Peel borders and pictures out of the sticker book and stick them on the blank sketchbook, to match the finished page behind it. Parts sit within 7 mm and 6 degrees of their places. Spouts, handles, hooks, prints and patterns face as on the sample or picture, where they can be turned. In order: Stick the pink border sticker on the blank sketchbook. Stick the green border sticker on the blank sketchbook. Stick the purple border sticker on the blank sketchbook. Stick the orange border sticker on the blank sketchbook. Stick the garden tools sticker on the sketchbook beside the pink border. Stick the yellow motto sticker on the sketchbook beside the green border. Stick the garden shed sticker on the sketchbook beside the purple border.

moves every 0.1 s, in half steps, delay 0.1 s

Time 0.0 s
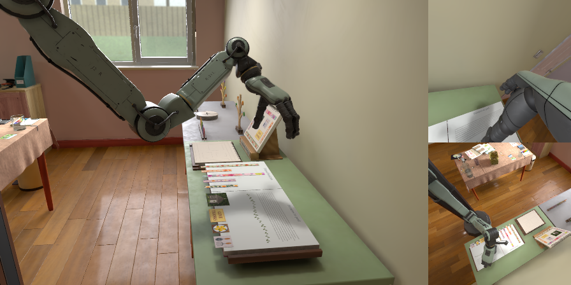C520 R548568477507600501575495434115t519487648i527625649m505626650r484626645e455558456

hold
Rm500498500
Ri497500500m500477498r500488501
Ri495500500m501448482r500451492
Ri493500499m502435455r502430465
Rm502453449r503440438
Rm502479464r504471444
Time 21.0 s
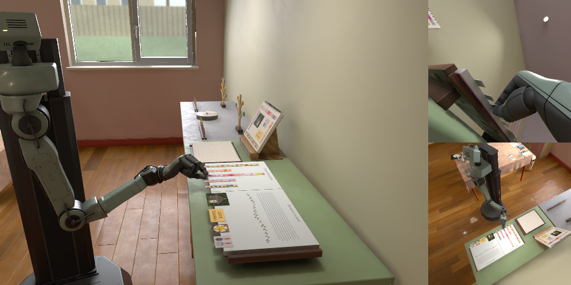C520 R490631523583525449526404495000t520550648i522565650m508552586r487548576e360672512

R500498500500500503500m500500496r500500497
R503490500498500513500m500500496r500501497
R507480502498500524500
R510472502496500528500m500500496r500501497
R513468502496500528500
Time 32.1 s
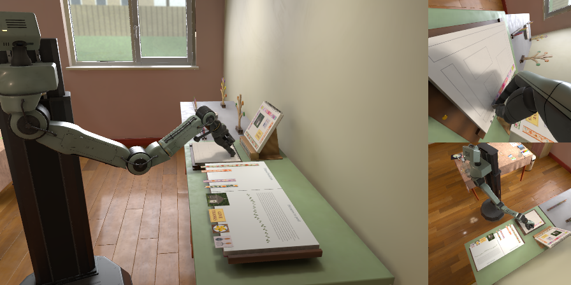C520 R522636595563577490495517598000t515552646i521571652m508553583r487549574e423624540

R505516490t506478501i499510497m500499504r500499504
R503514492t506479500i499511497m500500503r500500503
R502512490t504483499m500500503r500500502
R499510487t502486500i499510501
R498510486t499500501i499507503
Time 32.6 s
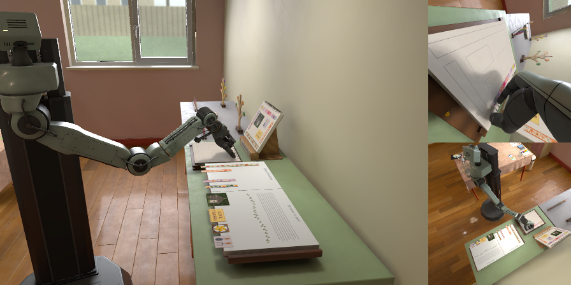C520 R523637593563577490495517598024t522524648i520581647m508552589r487548579e423625538

R498510486t497506501i499503503
R499510482
R501510477t498506500i500498501
R502510473i501495500
R502508470t500503500i501494500
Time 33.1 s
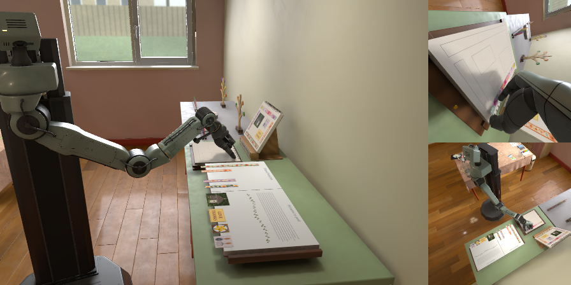C520 R522636590563577491495516599023t519528649i519589650m508552589r487548579e423626537

R504508472i501494500
R503506477t500501500i501493500
R502508490t500501500i500496500
R498510504t501506499i501493499m500500499r500500499
R497510517t500501500i500497500m499500500r500500501
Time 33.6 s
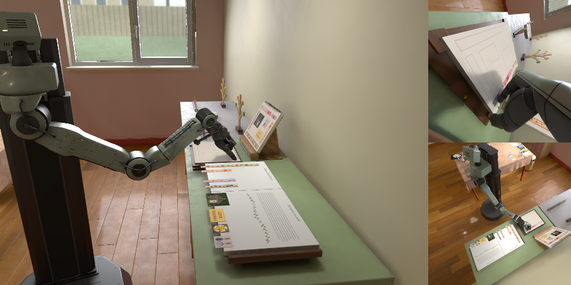C520 R523636585563577490495517598017t519532649i520583650m508552589r487548579e423627534

R498508527t500499500
R495508538i500502500m500500501r500500501
R493506548i500505500
R491506555i499506501
R493506562i499507501
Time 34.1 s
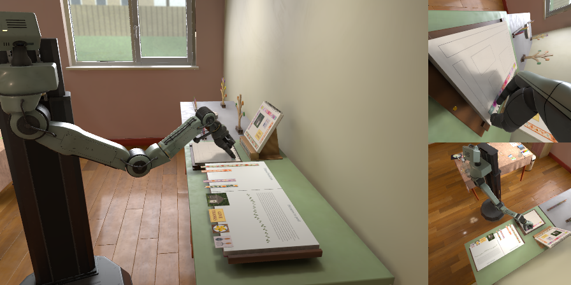C520 R522636594563577489496517598013t519532649i521576649m508552590r487548580e422624540

R493506565i499507502
R491506569i499508502
R491506575
R491508575i499507501
R491508575i499507501
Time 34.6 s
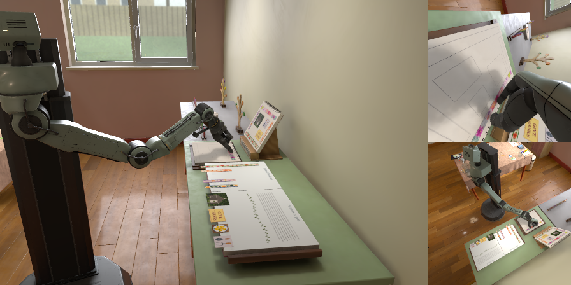C520 R520636610563577489496517598015t519532649i520579650m508552590r487548580e422619548

R489508573i499507501
R491508572
R491508569i499507501
R491508563
R491508558
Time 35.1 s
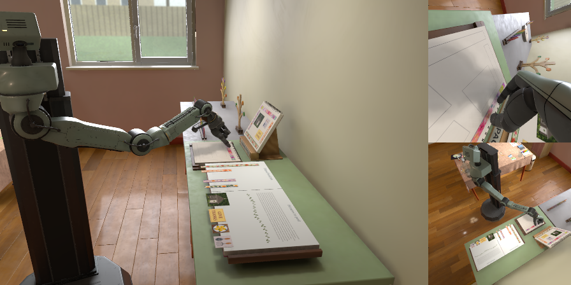C520 R517636631563577489496518598016t519532649i520581650m508552590r487548580e420607560

R492508549
R493508539
R495508524
hold
Ri500504500
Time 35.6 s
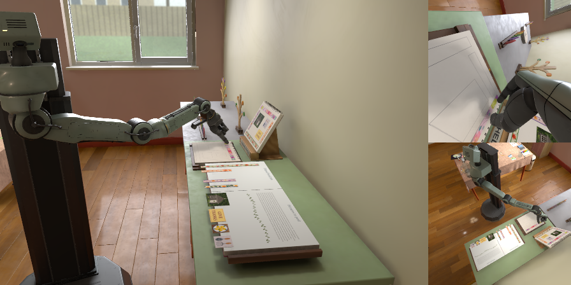C520 R516636640563577489496517598017t519532649i520582650m508552590r487548580e420600565

hold
R499506499
R495490489503502500500i500503501
R488472478506504497500
R487460471507506496500i500497500
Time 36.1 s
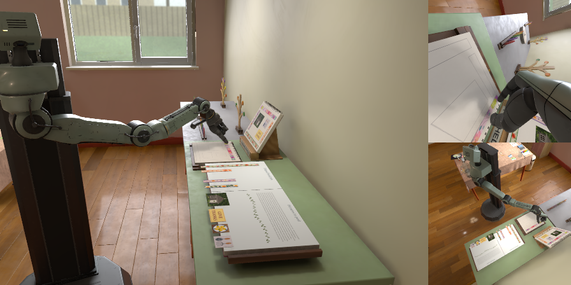C520 R515633638563577490497515599018t519531649i520586651m508552590r487548580e419606563

R484458468507508496500i500495499
R481458463510510493500
R477458458512512492500
R476468454514514492500
R472482450517516489500
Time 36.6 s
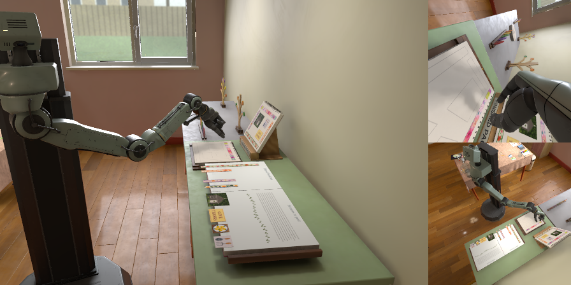C520 R509622628567573493507504600016t519531649i520581650m508552590r487548580e414621557

R472496447519518488500
R469498447519520488500
R468498448520520486500
R466498450522520485500
R466498450522522485500
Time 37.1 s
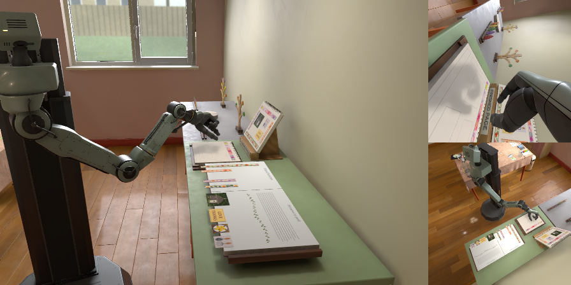C520 R502621615574567494521485597016t519531649i520581650m508552590r487548580e406638550

R465500451522522485500
R465500451522522485500
R465498451522522485500
R465498451524522485500
R463500452524522485500
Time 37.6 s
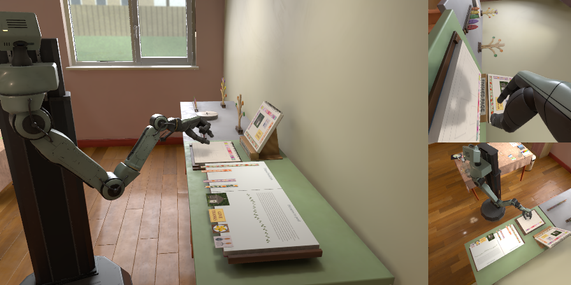C520 R493620601581558492536461585016t519531649i520581650m508552590r487548580e391654540

R465500454523522484500
R466500452523522484500
R469502452523524484500
R470502454523524484500
R472500455523522484500
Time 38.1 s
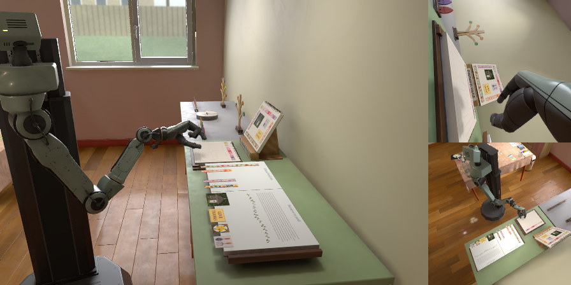C520 R483620586587547486545436562016t519531649i520581650m508552590r487548580e372666529

R473500454523522484500
R476500454523522484500
R477502455523522484500
R481500457523522484500
R484500457522522485500
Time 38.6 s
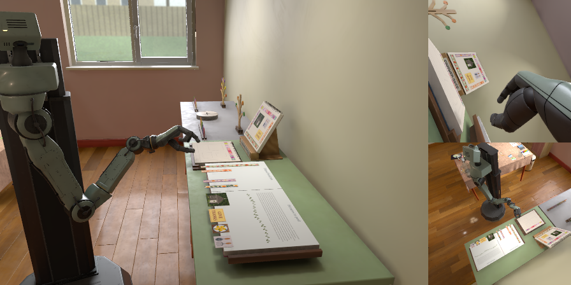C520 R477619574590538479544418536016t519531649i520581650m508552590r487548580e362670522

R489502456522522485500
R493502455520520486500
R496500455520520486500
R498502455520520486500
R506512451519518488500
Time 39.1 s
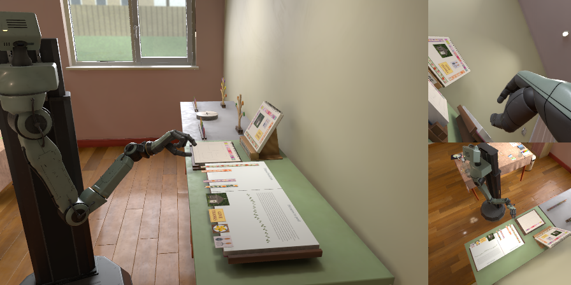C520 R475619561590532469537408511016t519531649i520581650m508552590r487548580e359671519

R513528441519518488500
R519540435517516489500
R523548437514514492500
R518538452510510493500
R508518479
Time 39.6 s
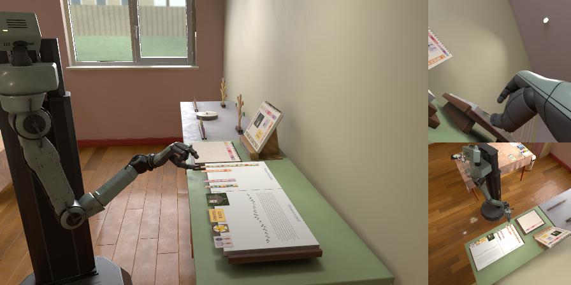C520 R480629545588529463528404492016t519531649i520581650m508552590r487548580e357672514

hold
hold
R510502502t500503500i500497500
R518504502t500504500i500496500
R524504502t500504500i501496500
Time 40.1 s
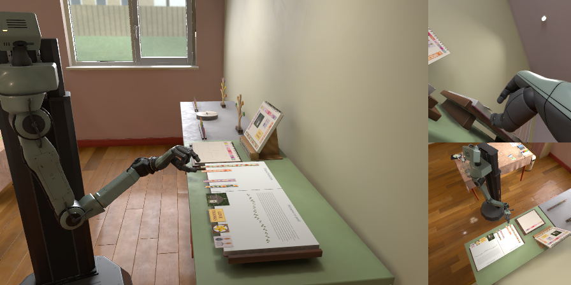C520 R482630544588529462528404492013t520534649i520579650m508552590r487548580e358672515

R525504504t500504500i501496500
R524504505t500504500i501496500
R520502503i500496500
R510502502t500504500i500496500
Rt500504500i500496500
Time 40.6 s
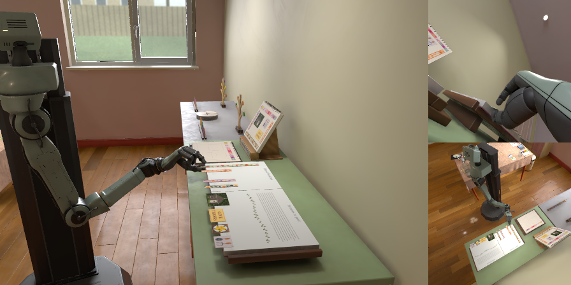C520 R488631545588529462528404492005t520539649i521573650m508552590r487548580e362671517

R500500500i500496500
Rt500504500i501496500
Rt500504500i501496500
Rt500504500i501495500
Rt499504500i500496500
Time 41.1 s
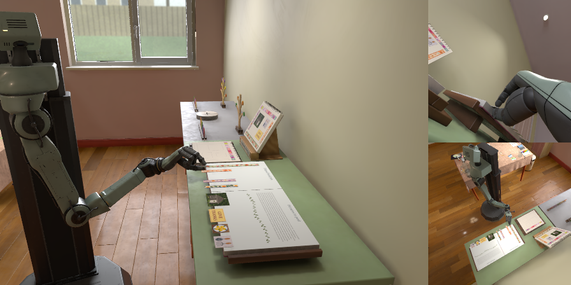C520 R488631545588529462528404492000t520544649i522568650m508552590r487548580e362671517

Rt499504500i500495500
Rt499504500
Rt500501499i500498499r500500499
R501500499500502503500t501505498i501495498m500500498r500500498
R504490499498502513500t501509496i501491496m500499496r500500496
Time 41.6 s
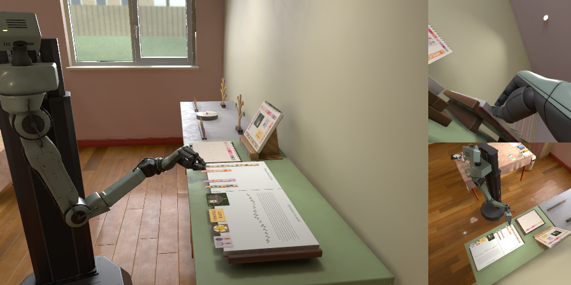C520 R488631545588529462528404492000t519547649i522565651m508552590r487548580e362671517

R507480502498500524500t501510497
R510472502498500530500i502491497m500500496r500500496
R513468502496500528500m500500496r500500497
R517462503498500524500m500500496r500500497
R520458503498498518500m500500496r500500497
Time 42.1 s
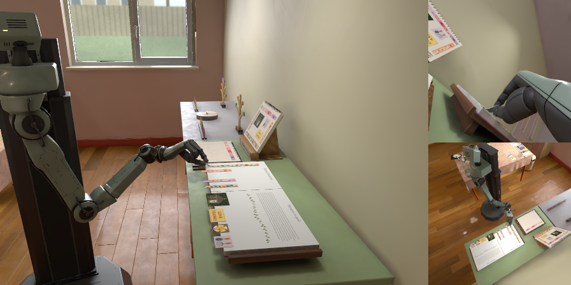C520 R490625546579547460549413494000t519549648i523564650m508552583r487548574e368669521

R525452504498498516500i501490496m500500496r500501497
R531448504498500516500
R534444504498500516500m500500497r500501497
R537440504498500516500
R540438504498500516500m500501498r500501497
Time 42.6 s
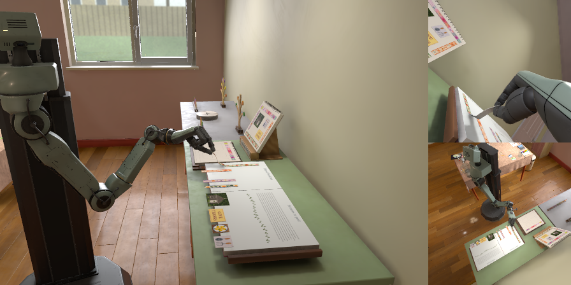C520 R499611547570559459563423496000t519548648i522563650m508552578r487550569e387659533

R541436505500500514500
R542436507500500514500
R544436505498500513500i501491497m500501499r499502499
R542434504498500510500
R542438504500500511500
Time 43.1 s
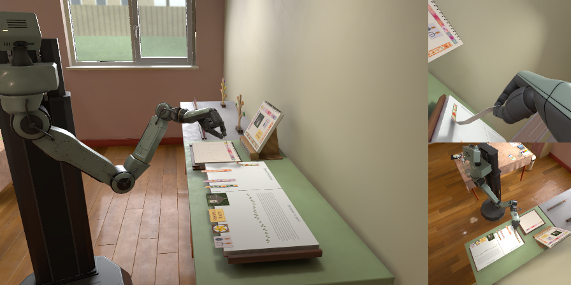C520 R511593548561567458573431497000t519548648i522563650m508554576r486552567e406642542

R542442504500500511500
R540444504500498508500
R537448504500498508500
R532452502500500508500
R525458504500500506500
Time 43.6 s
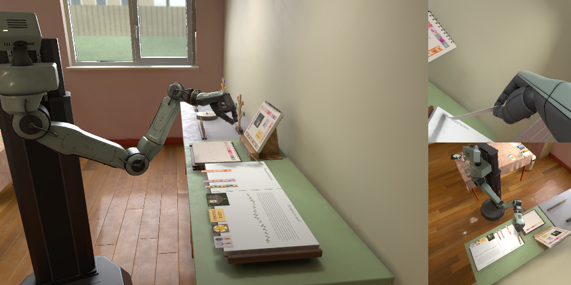C520 R521579549554572457579439498000t519548648i522563650m508554576r486552567e420624546

R523466503498500504500
R514480500
hold
hold
R499500501
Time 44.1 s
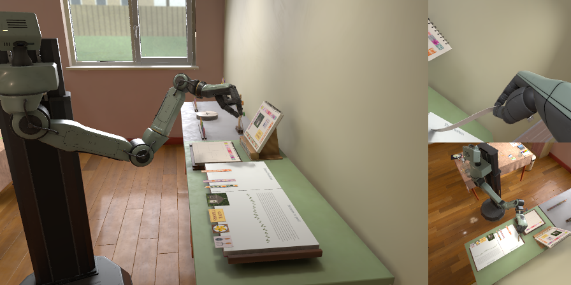C520 R524574550553573457581441498000t519548648i522563650m508554576r486552567e423618547

hold
Rt503509497
R493490513501492501500
R478472538499480501500
R464462558497472503500
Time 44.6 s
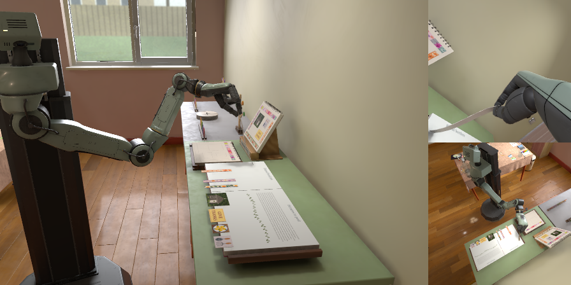C520 R522572554555573460581441504000t520548648i522563650m508554576r486552567e423617548

R458462570497466503500
R460472571499464501500
R461490570499464501500
R460500571497464503500
R461502572498464504500
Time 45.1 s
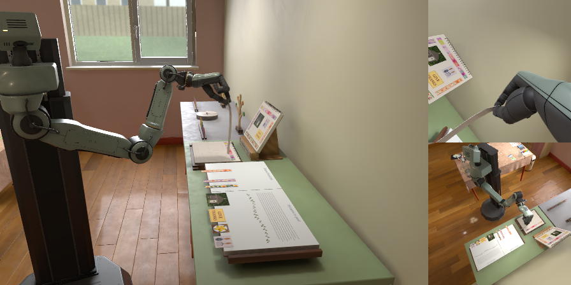C520 R512566572564573476577443529000t520548648i522563650m508554576r486552567e421616552

R460502574498464504500
R460502574497462503500
R460504574497462503500
R460506574498462504500
R461506575498462504500
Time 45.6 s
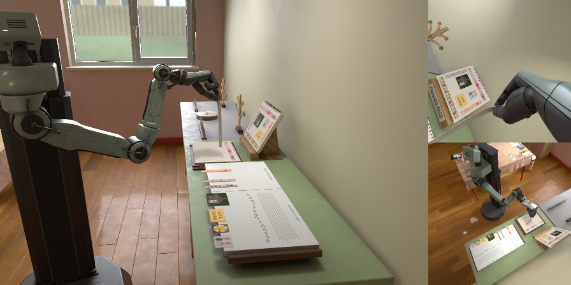C520 R500567595567575499561446558000t520548648i522563650m508554576r486552567e418618555

R463504574498462504500
R461506572498462504500
R463506571498464504500
R466506568497466503500
R467506567497466503500
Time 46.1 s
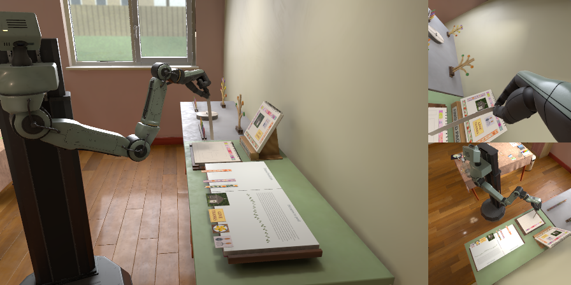C520 R489569616562577518539450577000t520548648i522563650m508554576r486552567e417616558

R468506566498468504500
R470506561500468503500
R471510557500470503500
R471512557500470503500
R473514559500470503500
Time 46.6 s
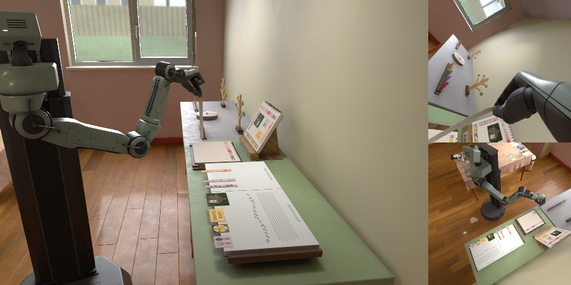C520 R480571633553578533516452586000t520548648i522563650m508554576r486552567e416614561

R476518556497472503500
R477522546499478501500
R484524532500484503500
R491528511500490503500
R499530482
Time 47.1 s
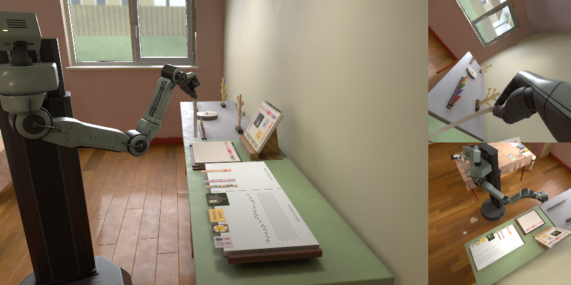C520 R475577644544580541501454589000t520548648i522563650m508554576r486552567e415614562

R504530460
R506522448500500500500
R507514444497500500500
R509514439494500500500
R507518438492500500500
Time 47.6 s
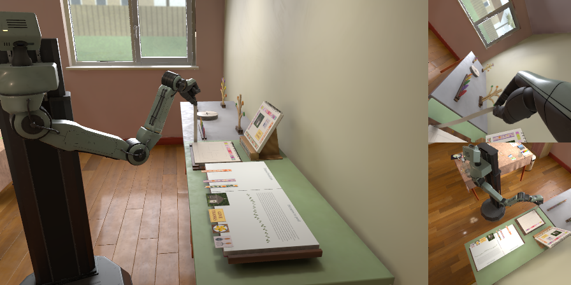C520 R476583632545580540501455589000t520548648i522563650m508554576r486552567e416620555

R507528438492498500500
R507534441492500500500
R507540444492500500500
R506542448
R506540453494500500500
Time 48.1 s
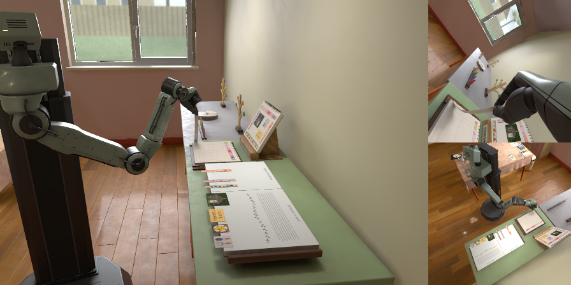C520 R478593614545582535500461592000t520548648i522563650m508554576r486552567e418628544

R502530468
R500514486
hold
hold
R502502490
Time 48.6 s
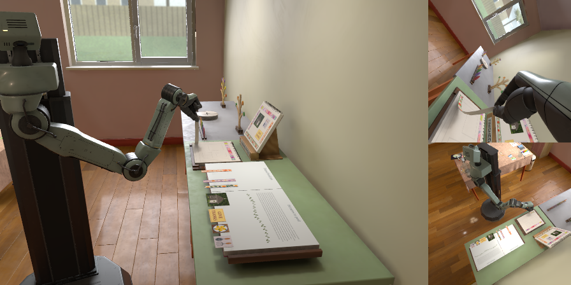C520 R479597610545583533500463593000t520548648i522563650m508554576r486552567e417631541

R503510477499498501500
R504532469494498500500
R505552468490498498500
R504558469484498498500
R504554466482500498500
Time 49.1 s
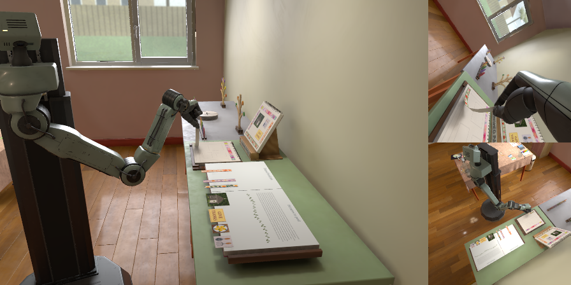C520 R480607602545585528498470595000t520548648i522563650m508554576r486552567e415636536

R502552465479500498500
R504556466476500498500
R504568469472500496500
R502576473472500496500
R501564480479500498500
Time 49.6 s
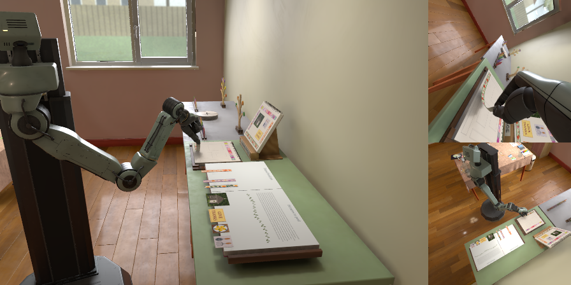C520 R481622593548587510497490599000t520548648i522563650m508554576r486552567e412640535

R500542489487502498500
R500528494490500498500
R500520497
R500512497497500500500
hold
